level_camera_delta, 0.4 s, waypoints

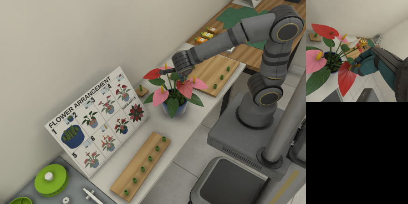R 78 708 772, 3 100 4, 20 -5 98, 3, tips 13 30 104, 18 46 105, 4 46 106. Base. Camera 980, -5 74 67, 100 7 0

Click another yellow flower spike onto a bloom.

R500502500500500500497t500506498i500498499m500496498
